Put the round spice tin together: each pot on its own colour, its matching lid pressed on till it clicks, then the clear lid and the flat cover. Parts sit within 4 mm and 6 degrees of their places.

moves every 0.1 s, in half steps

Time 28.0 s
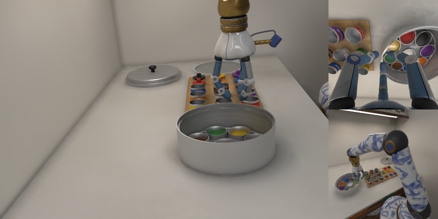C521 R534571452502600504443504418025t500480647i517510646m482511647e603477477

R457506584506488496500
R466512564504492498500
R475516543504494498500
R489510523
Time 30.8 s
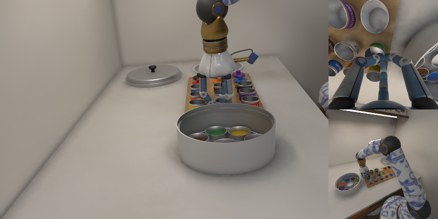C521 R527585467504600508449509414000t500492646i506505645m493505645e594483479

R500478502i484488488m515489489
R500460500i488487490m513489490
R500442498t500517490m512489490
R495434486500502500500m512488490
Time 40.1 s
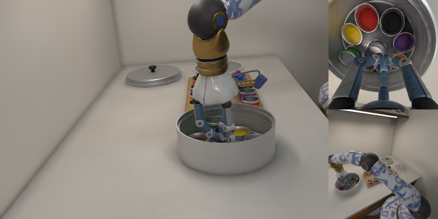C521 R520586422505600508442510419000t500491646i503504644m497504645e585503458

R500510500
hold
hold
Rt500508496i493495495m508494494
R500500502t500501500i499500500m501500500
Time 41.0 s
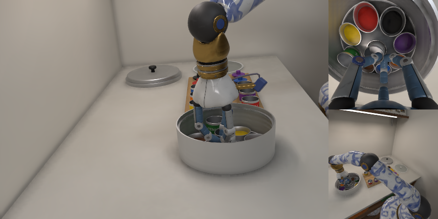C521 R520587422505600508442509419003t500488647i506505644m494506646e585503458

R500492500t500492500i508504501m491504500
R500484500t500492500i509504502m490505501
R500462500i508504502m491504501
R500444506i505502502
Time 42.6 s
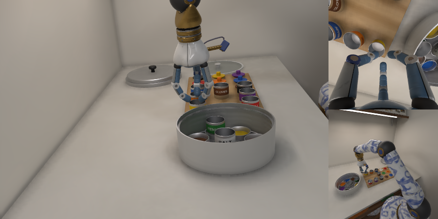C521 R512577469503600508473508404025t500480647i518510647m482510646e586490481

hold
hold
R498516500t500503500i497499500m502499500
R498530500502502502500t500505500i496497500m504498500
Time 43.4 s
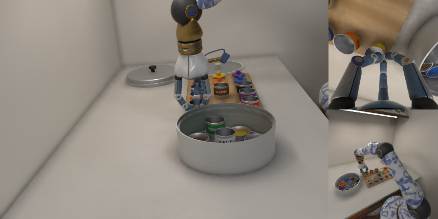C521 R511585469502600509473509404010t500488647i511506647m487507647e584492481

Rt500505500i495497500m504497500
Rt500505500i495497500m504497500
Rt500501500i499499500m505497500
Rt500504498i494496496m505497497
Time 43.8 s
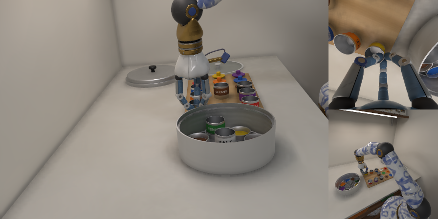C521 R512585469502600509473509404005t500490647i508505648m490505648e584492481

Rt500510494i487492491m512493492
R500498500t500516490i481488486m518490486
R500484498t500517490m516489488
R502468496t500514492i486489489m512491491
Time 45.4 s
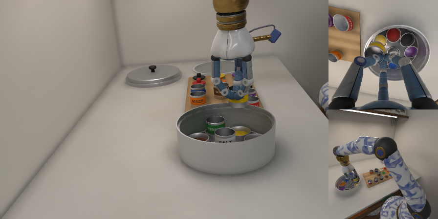C521 R532567436503600508457509410000t500491646i506504646m493504645e598483469

hold
hold
R500522500i491489493
R500544500
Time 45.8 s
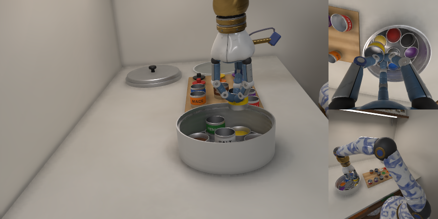C521 R532568436503600508457509410000t500491646i506504646m493504645e598483469

R500562500
R502570502t500515491i489488491m508490493
R502562502t500516490i487487489m510489492
R500546500t500518489i485486487m512488490
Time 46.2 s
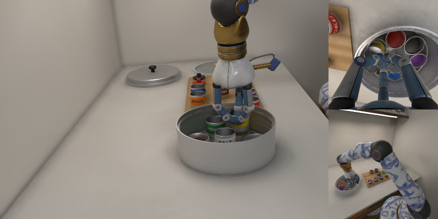C521 R532582436504600508457509410000t500491646i506504646m493504645e595487467

R500530500t500517490i486486488
R500520500
R500510500m511488491
R500502500
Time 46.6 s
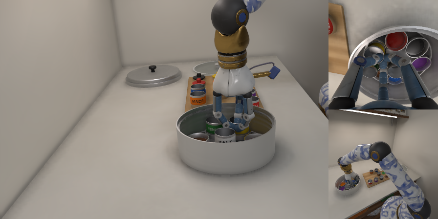C521 R532587436504600508457509410000t500491646i505504645m493504645e593488467

hold
hold
Rt500509495i493492495m506494496
R500500500t500499500i499500500m501500500
Ri501500500m499500500
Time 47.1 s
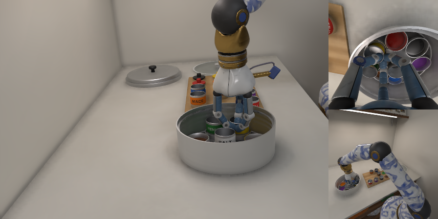C521 R532587436503600508457509410002t500489647i506504646m493504645e593488467

Rt500499500i501501500m498501500
Rt500499499i502501499
R500496502t500498500i502501500m498501500
R500492500t500491499i510505500m491505500
R500484500t500491500m491505501
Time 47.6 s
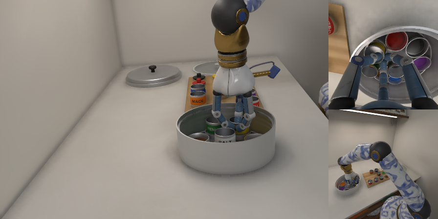C521 R532586436504600508457509410010t500486646i510506646m489506645e593488467

R500466500t500494500i508504501
R500450506
R502442528500496500500
R503444552500490500500
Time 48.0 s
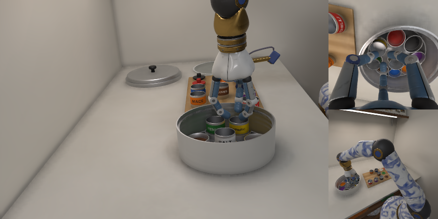C521 R532577438503600508458509410025t500479646i517510647m483510646e596484470

R501462580500482500500
R502484594500478500500
R502496602500476498500
R504500602500476498500
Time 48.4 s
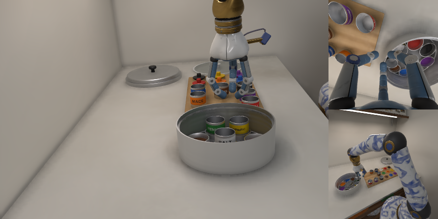C521 R533572457502600508472508404025t500479646i517510647m483510646e601478479

R502506602500474500500
R502510602500474500500
R504514602500474500500
R504514600500474500500e508492531
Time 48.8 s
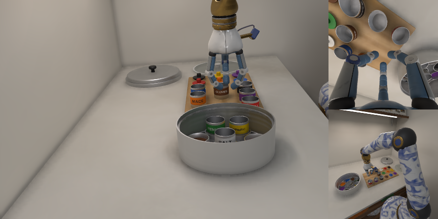C521 R534574479500600508491508401025t500479646i517510647m483510646e604474489

R502514594502478500500
R501514584502482500500
R502510568502486500500
R501506548500490500500
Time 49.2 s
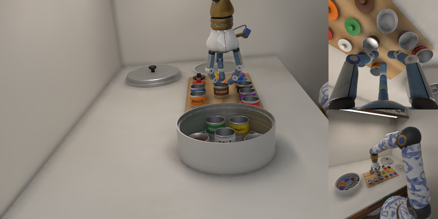C521 R534577497499600508505508400025t500479646i517510647m483510646e605474494

R500504526500494500500
hold
hold
R500498498
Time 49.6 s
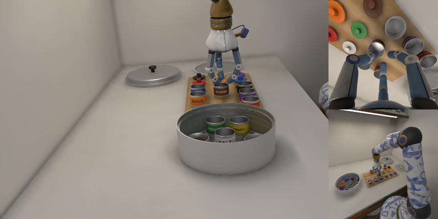C521 R534577500499600508508508401025t500479646i517510647m483510646e605474496

R500502500t500502500i498499500m501499500
R500516500502500500500t500504500i496497500m503498500
R498530500t500504500i496497500
R498534500t500504500i495497500m504498500
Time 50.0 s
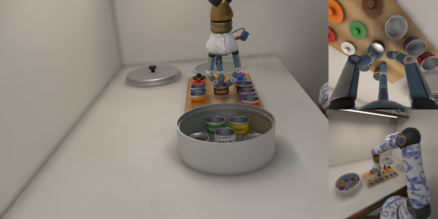C521 R534581500499600509508509401019t500483646i515508647m485509646e604475495

R498532502t500504500i495498500m504498500
R500518500t500504500i495498500
Rt500504500i495497499m504498500
R502500500t500504500i495497499m504498500
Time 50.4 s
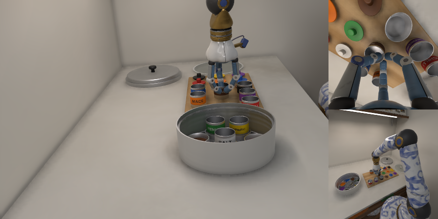C521 R534585500499600509508509401009t500488646i509506647m488507646e601476495

Rt500504500i496497500m504498500
Rt500499500i501500500m504498500
Rt500499500i501500500m504497500
Rt500502499i498498499m500499499
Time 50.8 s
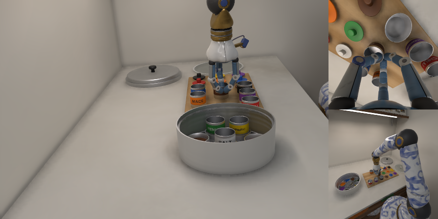C521 R534585500499600509508509401005t500488647i508505647m492505647e602476495

R500496500t500509496i490494495m506496495
R500482500t500514494i484491491m512493492
R498464496t500513494i486491491m513492492
R495446480500496500500i486491491
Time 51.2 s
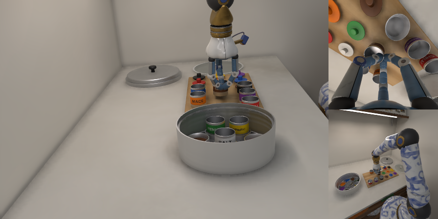C521 R534581500499600509508509401000t500491646i505504646m493504646e603475495

R488436459500488500500i486490490m513492491
R478446431500480498500t500512493m514492491
R472462406500472498500t500514492i484489488m516491489
R468478392500468500500t500515491i482488486m517490487
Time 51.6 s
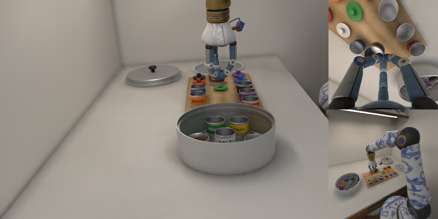C521 R531571489499600509518509402000t500491646i505504646m493504646e604474492

R469482388500466500500t500515491i482487486m518489487
R469486390500464500500
R469490390500464500500
R469494390498464500500
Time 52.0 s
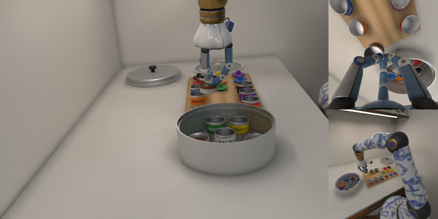C521 R523567463497600509545509411000t500491646i505504646m494504645e597479484

R469496390498466502500
R468500394498468502500
R472500402500472502500
R477500422500478500500
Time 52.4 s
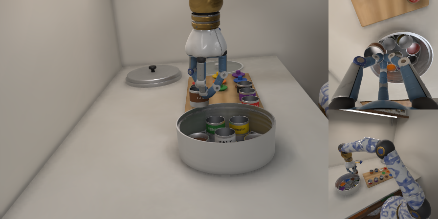C521 R516567443495600508563509423000t500491646i505504646m494504645e589489475

R483500443498484502500
R492500469498492502500
hold
hold
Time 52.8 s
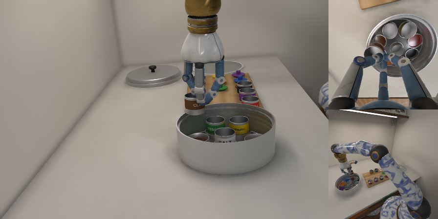C521 R513567433494600507570509429000t500491646i505504646m494504645e586494470

hold
hold
hold
R500498502
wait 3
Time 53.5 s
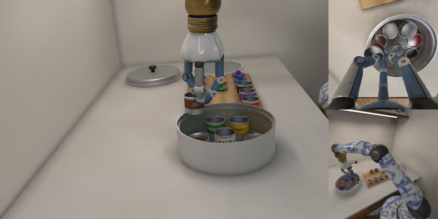C521 R513567433494600507570509429000t500491646i505504646m494504645e586493471

R500522500502500498500
R502546502504500496500
R500564502
R500570500
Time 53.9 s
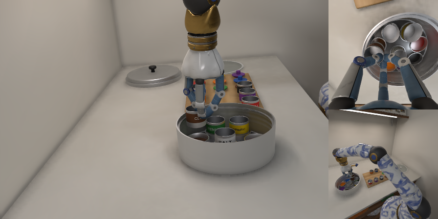C521 R513577434496600509570509429000t500491646i505504646m494504645e584496470

R500560500
R502546500
R502530500
R502520500
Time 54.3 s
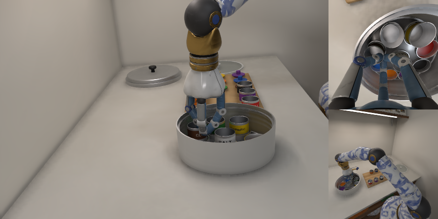C521 R514586433496600509570509429000t500491646i505504646m494504645e582499469

R500510500
hold
Ri482486486
hold
Rt500511494i486489490m513492491
Rt500504498i495496497m505497497
R500500500t500499500i500501500m500501500
Rt500499500i501501500m499501500
Rt500499500i502501500m499501500
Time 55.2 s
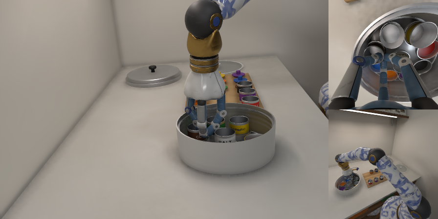C521 R514587433496600509570509429004t500489647i506505647m492505646e582499469

Rt500498499m498501499
R500496500t500495500i506503500m495502500
R500492500t500491500i510505500m492504501
R500484500t500493500
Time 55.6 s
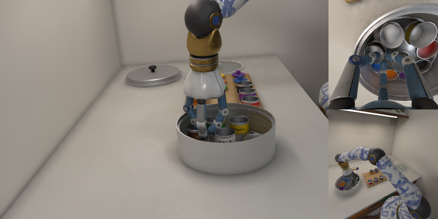C521 R514586433496600509570509429017t500482646i513509646m486508646e582499469

R500464500t500496500m495503501
R502444506i503501500
R504438534500496500500
R506444568500492500500m499500500e530450538
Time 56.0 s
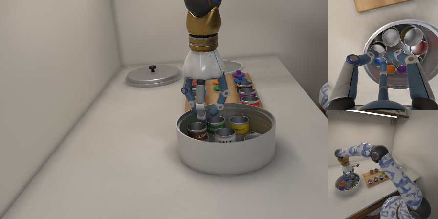C521 R514575438495600508571509430024t500480646i517510646m483510647e585495472

R508464597500488502500
R512486607500484502500
R511498613502484502500
R511502613502484502500
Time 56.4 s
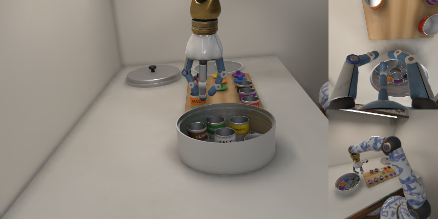C521 R516572461492599508578511438025t500479646i517510646m483510647e592484483

R511506611502484502500
R511510611500482502500
R511514613500482504500
R511514611502484504500
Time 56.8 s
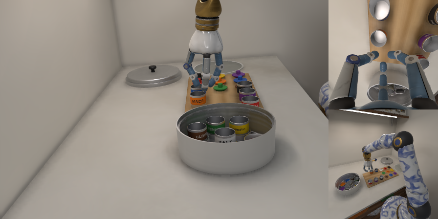C521 R519574484489599506585513449025t500479646i517510646m482510647e598478495

R512514605502486502500
R510514597502488502500
R507512579502490502500
R505508554502492502500
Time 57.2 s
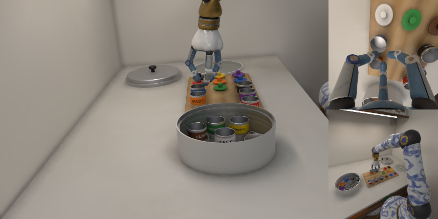C521 R521577503486599506589515457025t500479646i517510646m482510647e601476503

R502502528
R501500510
hold
hold
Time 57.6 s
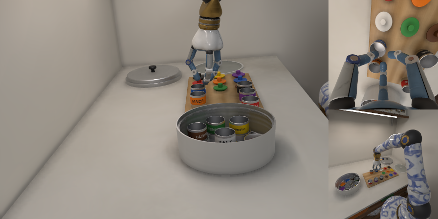C521 R521577505486599507589515458025t500479646i517510646m482510647e602476505

R500516498t500503500i498499500m503499500
R500532498t500505500i496498500m504498500
R500538498m504497500
R500534500t500505500i496497500m505497500
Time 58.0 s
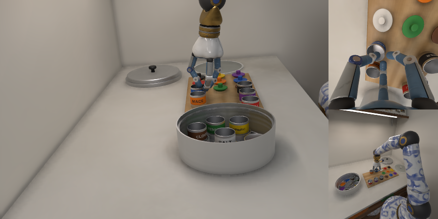C521 R521584505486599507589515458016t500484646i514509646m486508647e599478505

R500520500t500505500i496497500m505497500
Rt500505500i496497500m505497500
Rt500505500i496498500m505497500
Rt500505500i496498500m505497500
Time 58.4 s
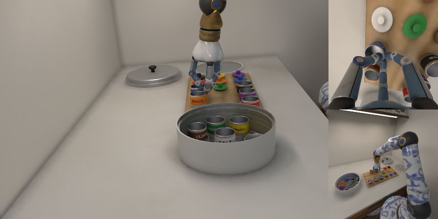C521 R521585505486599507589515458006t500490647i510506647m491505647e598479505

Rt500500499i496497500m501499499
Rt500503498i496497498m505497497
Rt500510494i489493492m513492491
R500496500t500516491i483490487m519489487
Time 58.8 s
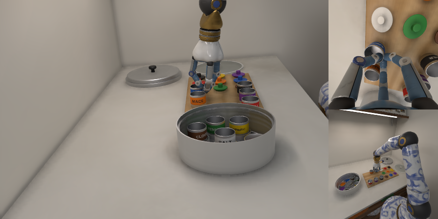C521 R521585505486599507589515458001t500490646i507504646m494504646e598479505

R500482500t500513494i489493492m513492492
R500464496t500512494m512492492
R497446482500498498500m512491492
R494436460500496498500
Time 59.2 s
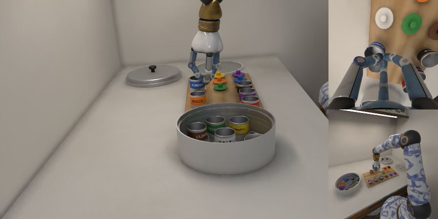C521 R521577502487599507590515458000t500491646i507505646m495505646e601477504

R492446427498490498500i488492492m513490491
R490462401498486498500t500514493i487491491m514489489
R489476391500482498500t500511494i490492493m511490491
R489484389500482496500
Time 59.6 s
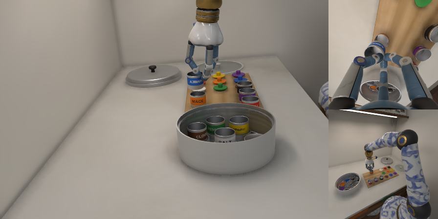C521 R519569482487599505594514468000t500491646i507505646m495504646e600476498

R489486385498482496500
R487488387498480498500
R489490387498480498500
R489494387498482498500m511490492
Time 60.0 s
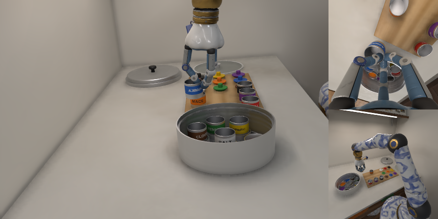C521 R516567458490599503598511481000t500491646i507504646m495504645e594481490

R487498385498482498500
R487500387498482498500m511489492e468542440
R489500391498482498500
R490500399498484498500m511489491
